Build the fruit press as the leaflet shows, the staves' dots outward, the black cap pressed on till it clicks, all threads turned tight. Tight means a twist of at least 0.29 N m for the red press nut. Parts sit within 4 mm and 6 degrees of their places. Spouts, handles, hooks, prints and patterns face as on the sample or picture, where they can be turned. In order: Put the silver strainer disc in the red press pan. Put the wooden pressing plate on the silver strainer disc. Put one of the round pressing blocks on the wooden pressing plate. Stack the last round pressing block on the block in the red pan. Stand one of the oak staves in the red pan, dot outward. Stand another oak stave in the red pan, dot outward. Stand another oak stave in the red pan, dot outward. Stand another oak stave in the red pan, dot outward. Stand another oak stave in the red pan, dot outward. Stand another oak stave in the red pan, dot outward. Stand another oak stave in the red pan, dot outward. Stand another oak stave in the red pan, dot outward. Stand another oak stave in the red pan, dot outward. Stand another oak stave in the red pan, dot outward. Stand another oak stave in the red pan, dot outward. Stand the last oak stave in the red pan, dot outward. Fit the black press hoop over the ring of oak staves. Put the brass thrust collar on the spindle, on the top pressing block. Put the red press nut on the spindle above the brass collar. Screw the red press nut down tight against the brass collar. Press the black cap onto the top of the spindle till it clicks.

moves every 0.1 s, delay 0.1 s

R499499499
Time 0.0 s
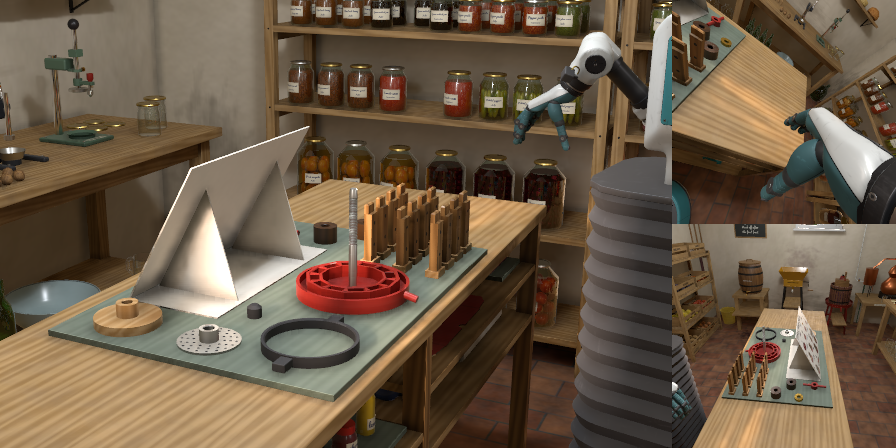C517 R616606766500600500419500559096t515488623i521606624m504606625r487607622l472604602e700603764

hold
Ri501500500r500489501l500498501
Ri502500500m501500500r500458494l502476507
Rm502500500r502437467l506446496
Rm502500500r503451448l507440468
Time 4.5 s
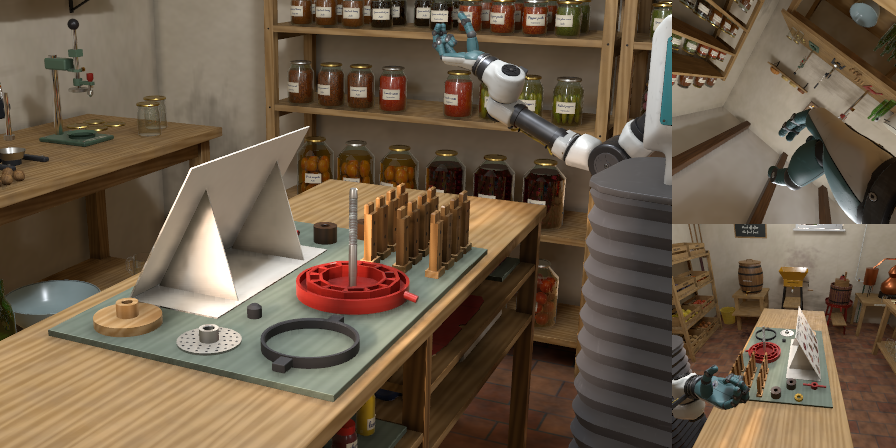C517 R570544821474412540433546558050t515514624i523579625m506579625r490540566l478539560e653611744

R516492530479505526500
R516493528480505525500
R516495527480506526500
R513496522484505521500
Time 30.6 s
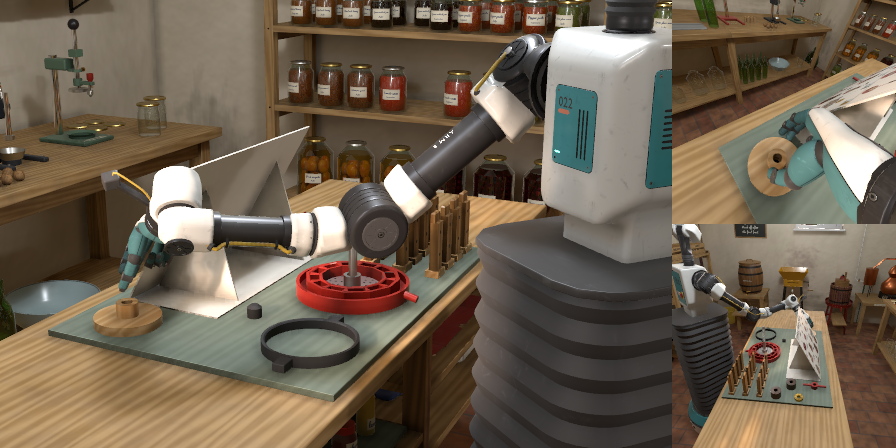C517 R412634619457590496491500600054t515513624i524581626m506582626r490540566l479539560e515602602

hold
R501498500
hold
R501502500
R502506500499500500500
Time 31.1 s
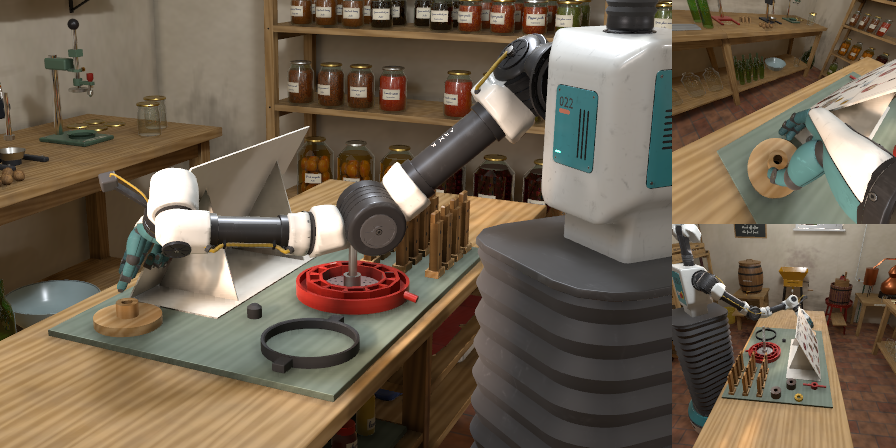C517 R412634619456590497493499600054t515513624i524581626m506582626r490540566l479539560e515602601

R502514500
R502520500
R502522500
R502519500t500505500i500496500m500496500
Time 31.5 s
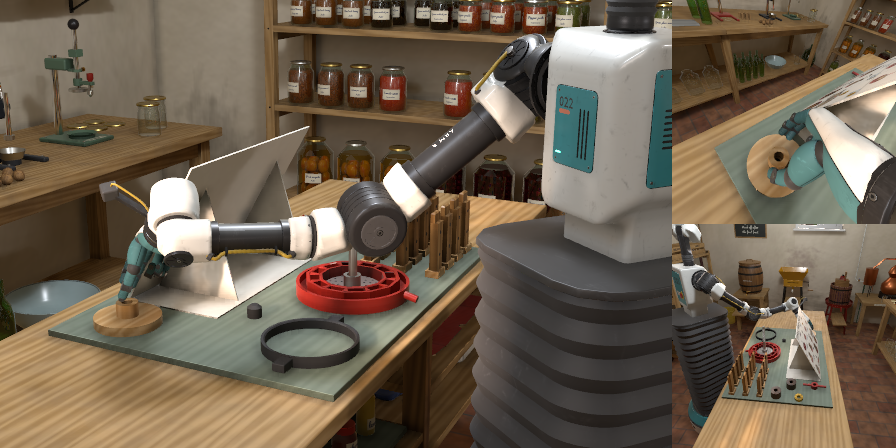C517 R412639619456590496493500600054t515513624i524581626m506582626r490540566l479539560e515602601

R502513500t500513500i500488500m500488500
R501508499t500513500i500488500m500488500
Rt500503500i499499500m500499500
R501499499t500507498i499498499m500498498r500500499l500500498
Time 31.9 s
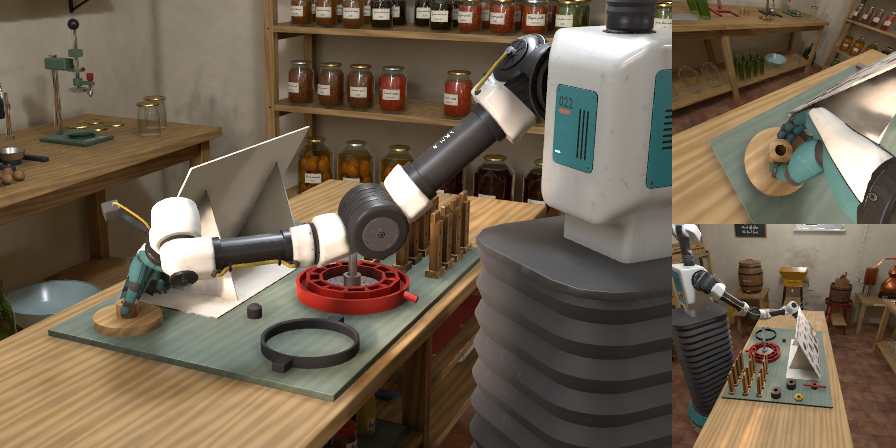C517 R412646620456590496493500600034t515523624i524571626m506571626r490540566l479539560e516603601

Rt501515496i499493498m500494497r500500497
R502498500t502521495i499489498m500489497l501500497
Ri499490498r500500497
Ri499490498m499490498r500500497l501501497
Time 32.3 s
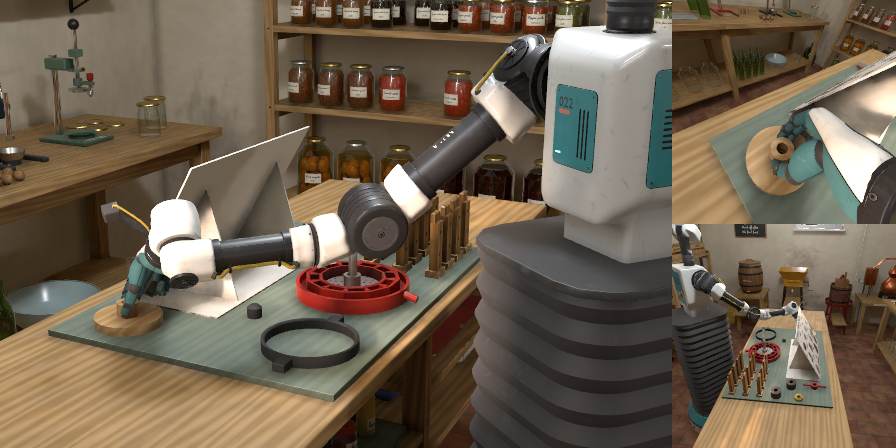C517 R412646619456590496493500600030t515526624i524570625m507571624r490540563l479539557e516603601

Rt501519495m499490497r500500497
Rr500500497l500500498
R502497500r500500497l500500498
hold
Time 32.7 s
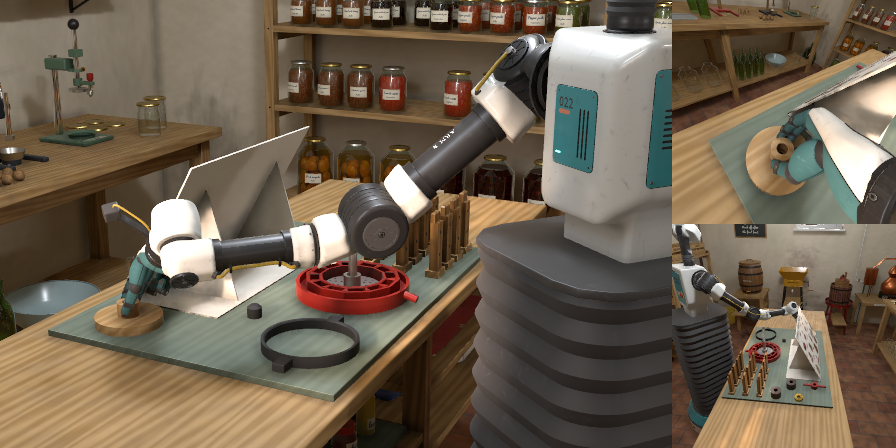C517 R412646620456590496493500600029t515526624i524569625m506570625r490540560l479540554e516603601

R502497500r500501498l500501498
hold
hold
R502495500t501519494r499501499l500501499
R502491499
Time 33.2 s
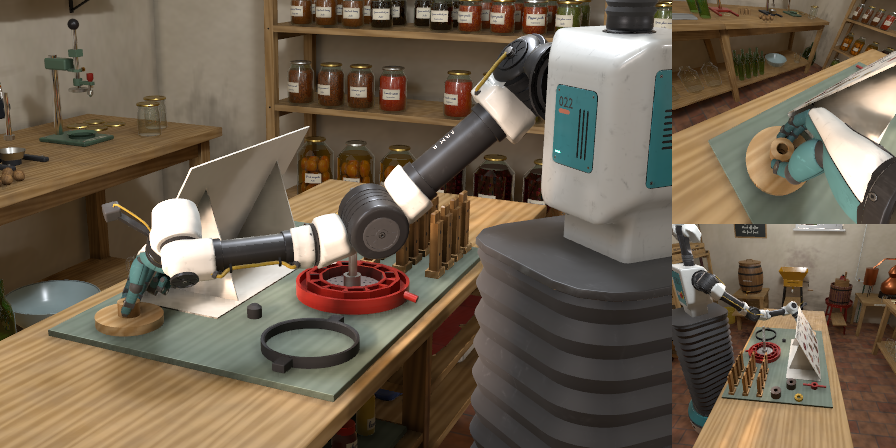C517 R412646620456590496493500600029t515526624i524569625m506570625r491541557l479541552e516603601

R502485498500498500500
R502478495500495500500r500502499
R504470490500490500500
R506463484500486500500
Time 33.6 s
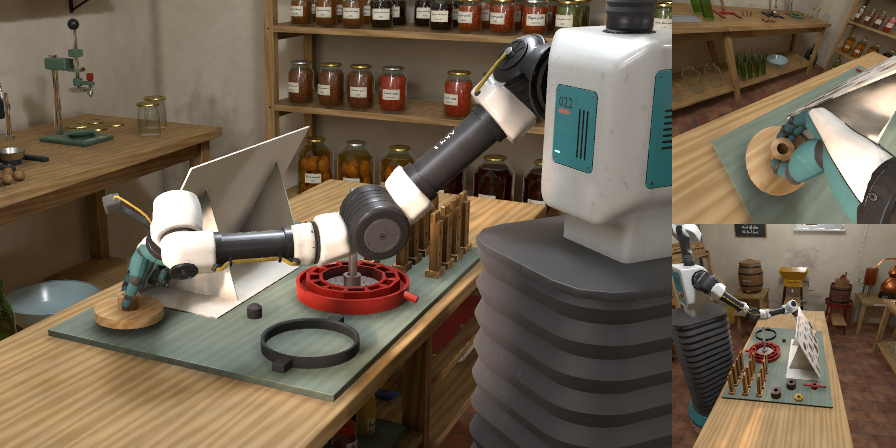C517 R412642619457590495490500599029t515526624i524569625m506570625r490542556l478542551e516604602

R508458477500482501500
R509456471500479501500
R509457467500477500500
R509457465500477500500
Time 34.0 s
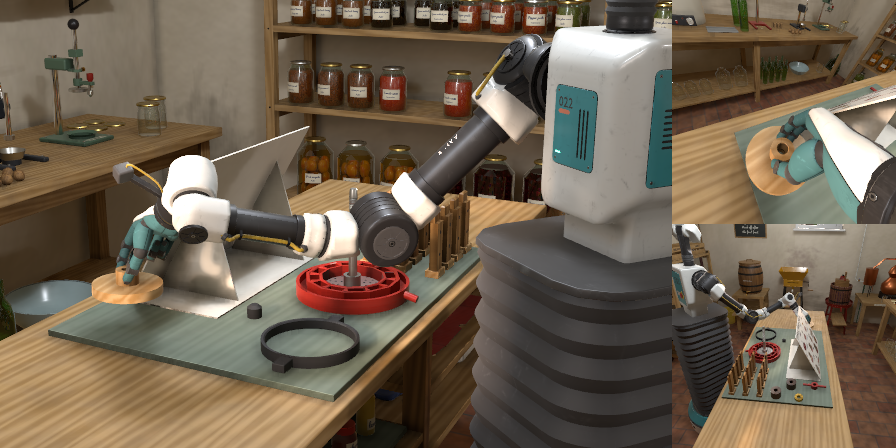C517 R415627610458590485467500594029t515526624i524569625m506570625r490543556l478542551e520607604

R509457465500478500500
R509457465500478500500
R509458465500478500500
R510458465500478500500
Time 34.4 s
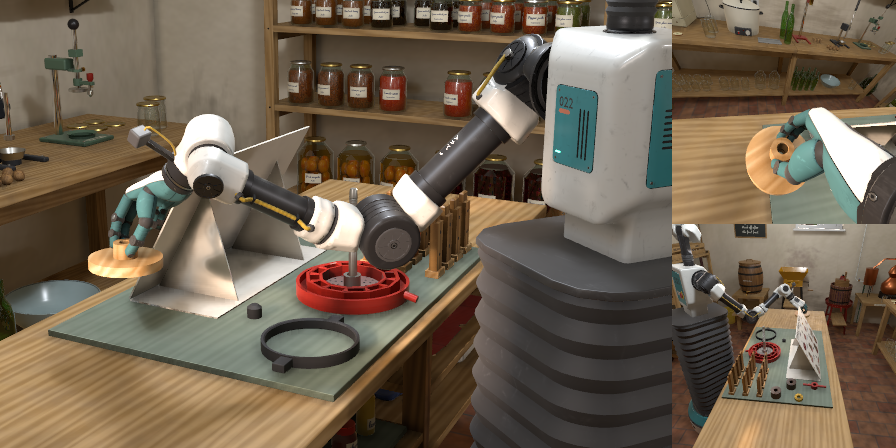C517 R418611596465590474440500580029t515526624i524569625m506570625r490543556l478542551e520607601

R510458464499479500500
R509459465499479500500
R508462468500481500500
R507468473500483500500
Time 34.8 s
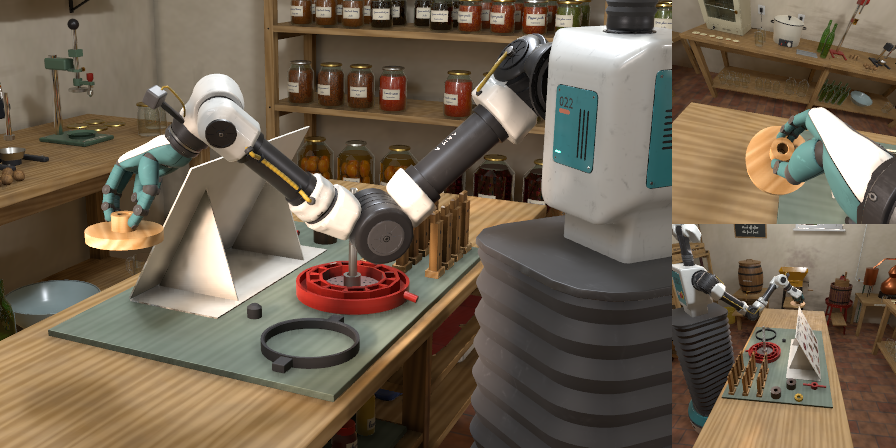C517 R422595582474590464419500559029t515526624i524569625m506570625r490543556l478542551e516603595

R506476481500488500500
R504484488500493500500
R503491494500497500500
hold
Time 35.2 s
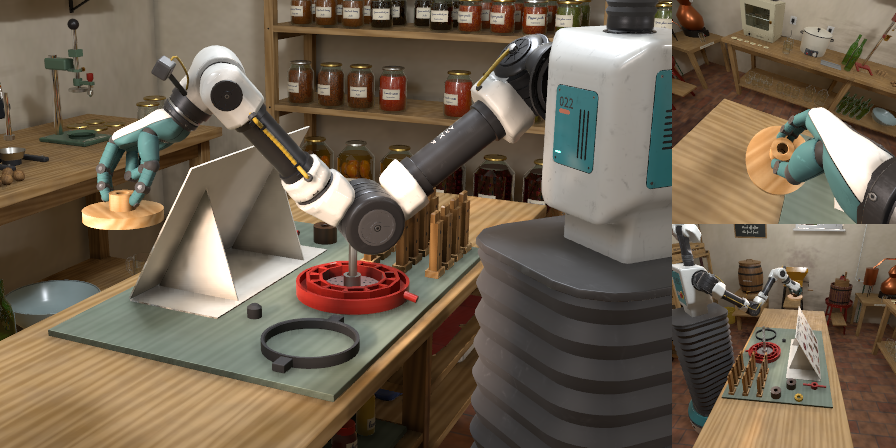C517 R424585574481590461410500544029t515526624i524569625m506570625r490543556l478542551e513598591

hold
hold
B499500500
B496498501
R502498500 B491496502
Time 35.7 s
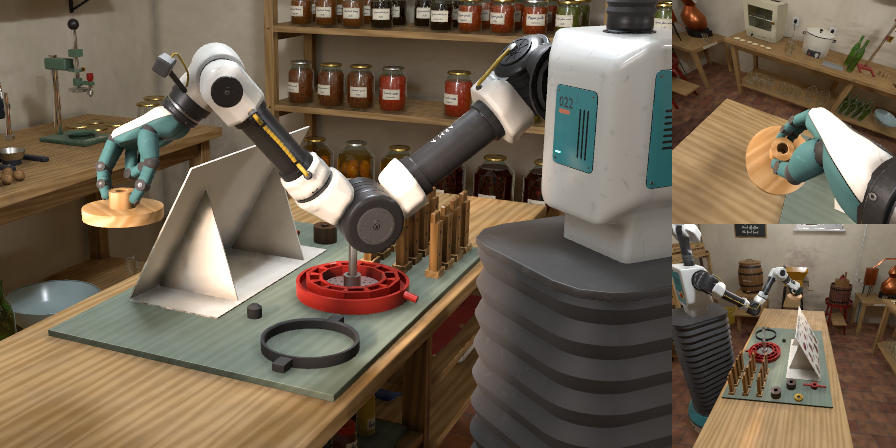C517 R424585573481590460410500543029t515526624i524569625m506570625r490543556l478542551e513597591

B486493503
B481491504
B477488505
B472486505
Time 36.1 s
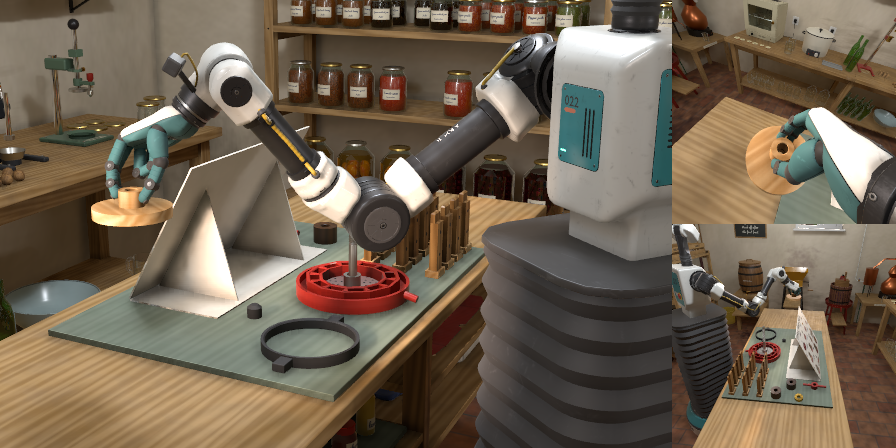C517 R428585576482590460409500542029t515526624i524569625m506570625r490543556l478542551e516598595

B468484506
B465483507
B461481508
B457479509
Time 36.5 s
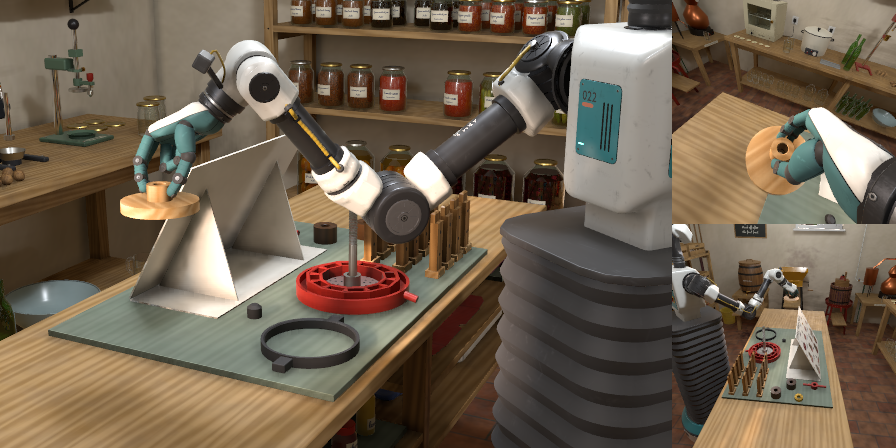C517 R437585585482590460409500541029t515526624i524569625m506570625r490543556l478542551e525598605

B454477510
B452476510
B450475510
B448474510
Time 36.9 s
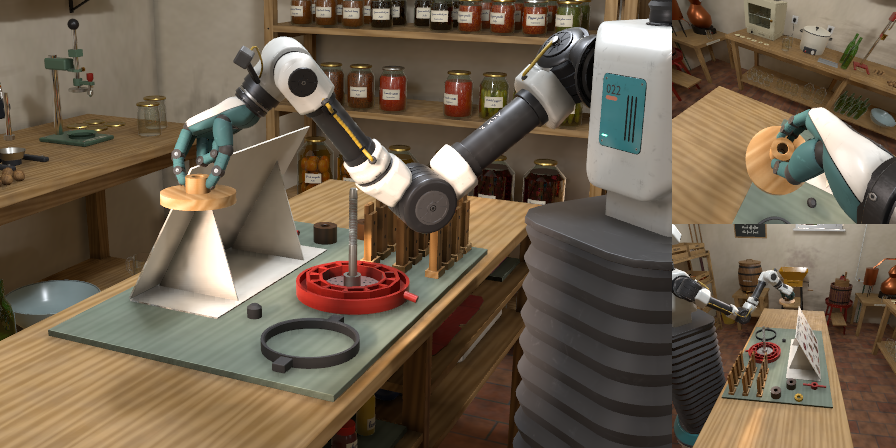C517 R450585596484590459408500538029t515526624i524569625m506570625r490543556l478542551e537598619

B447473511
B446473511
B446473511
B445473511
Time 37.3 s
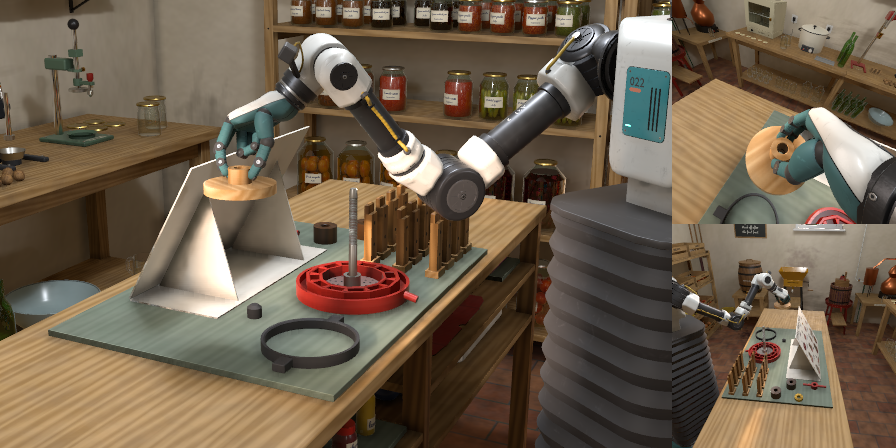C517 R464585611485590459406500535029t515526624i524569625m506570625r490543556l478542551e551598637

B446473511
B446473511
B448474511
B450474511
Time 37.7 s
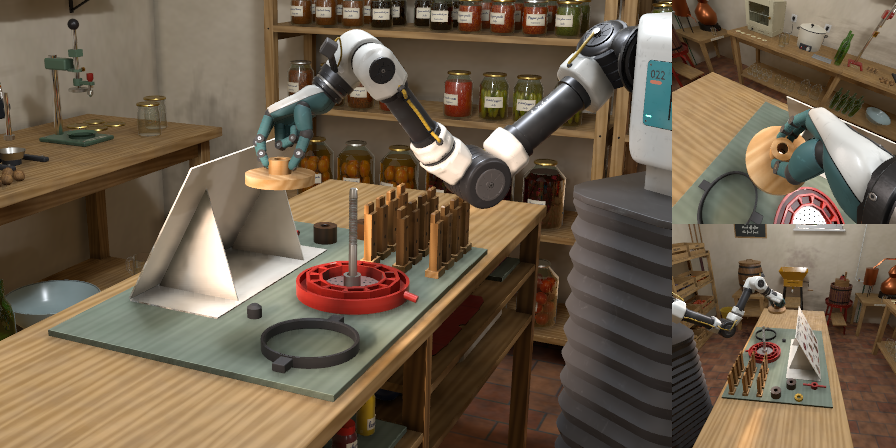C517 R479585627486590458405500532029t515526624i524569625m506570625r490543556l478542551e565597655

B453476510
Ri498490497m501490497 B454477509
B457479509
B460480508
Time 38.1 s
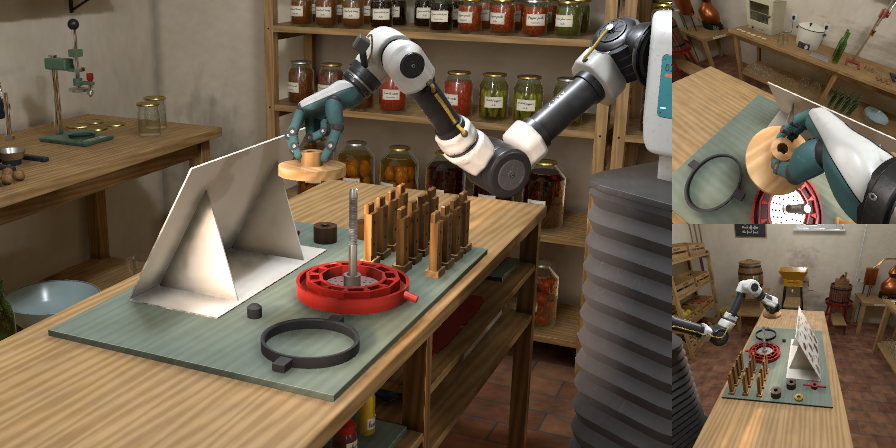C517 R492585641487590458404500529029t515526624i524569625m506570625r490543556l478542551e577597672

B464482507
B468485506
B472487506
B476488505
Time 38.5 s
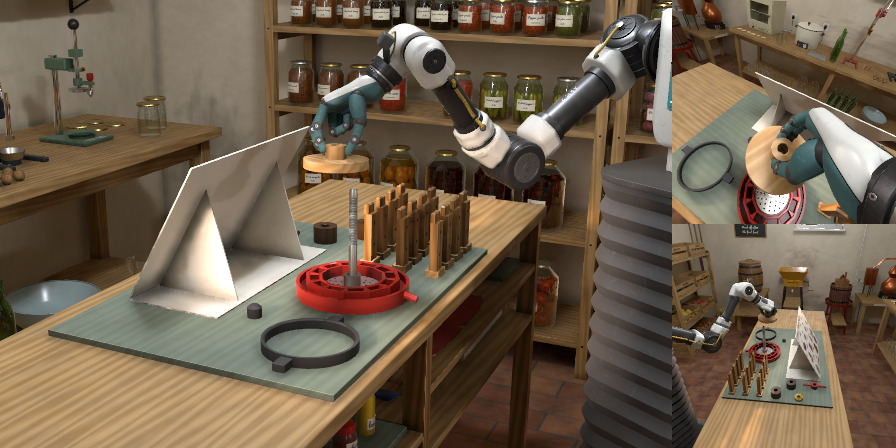C517 R502585653488590458404500527029t515526624i523569625m507570625r490543556l478542551e586597685

B481490504
B486493503
B490495502
hold
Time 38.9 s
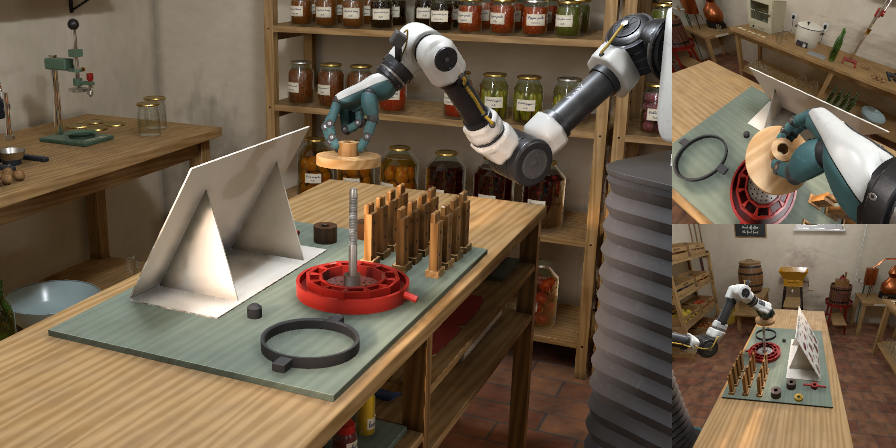C517 R507585659489590457403500526029t515526624i523569625m507570625r490543556l478542551e590597692

hold
hold
hold
hold
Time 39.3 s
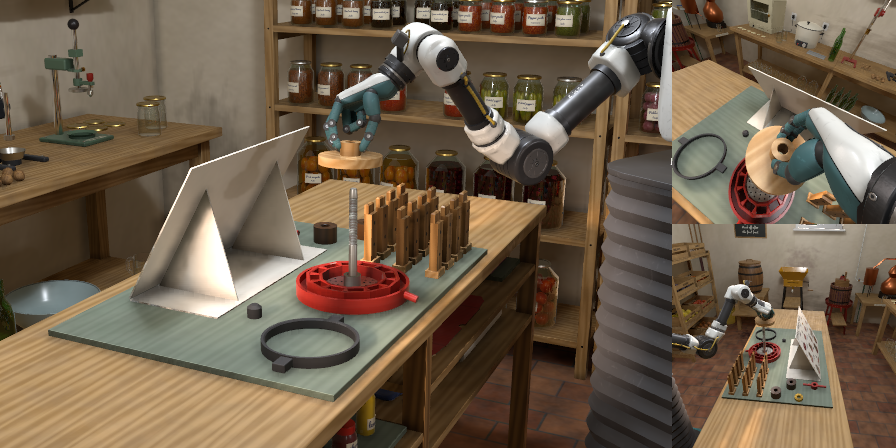C517 R507585659489590458403500526029t515526624i523569625m507570625r490543556l478542551e591597693

hold
hold
hold
hold
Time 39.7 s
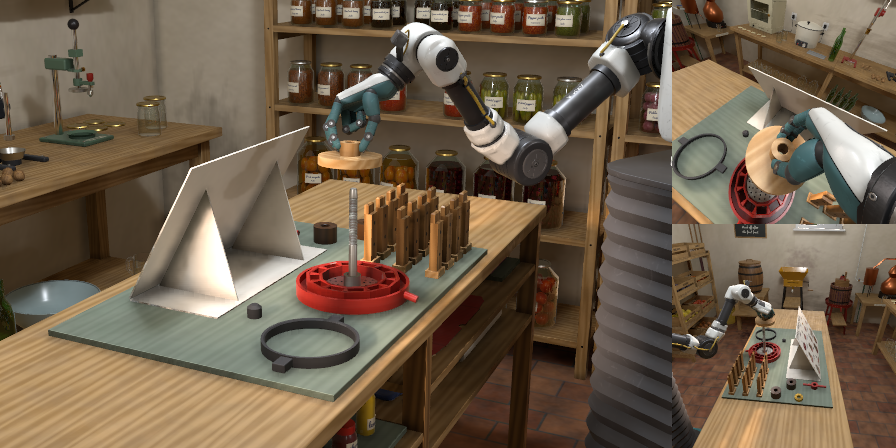C517 R507585660489590457403500526029t515526624i523569625m507570625r490543556l478542551e591598693

R502499499
R503503495500498500500
R504509491500496500500
R505512488500495500500
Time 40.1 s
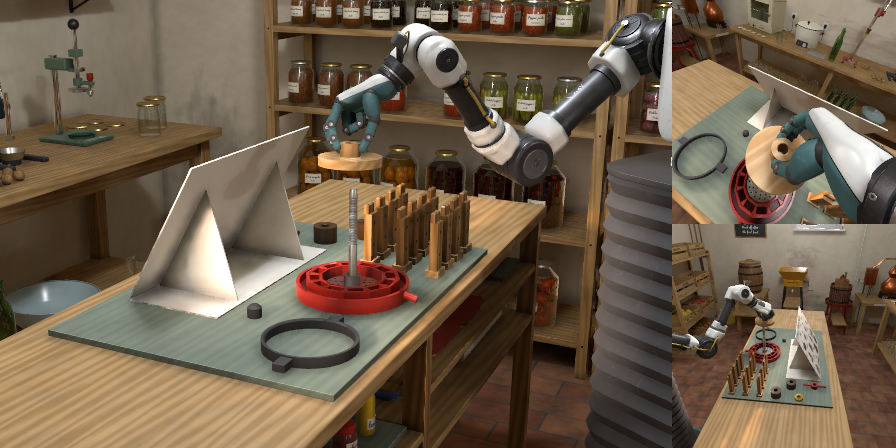C517 R507586659489590457403500525029t515526624i523569625m507570625r490543556l478542551e591598693

R505512488500495501500
R504507492
hold
hold
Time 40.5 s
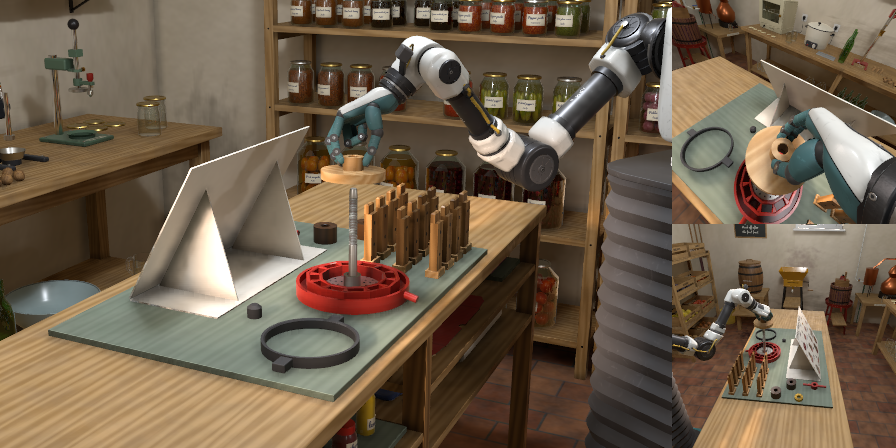C517 R508591655492590457402500519029t515526624i523569625m507570625r490543556l478542551e594600692

hold
R501499499501500500500
R501501498502500499500
R502504497504500499500
R502506498504500499500
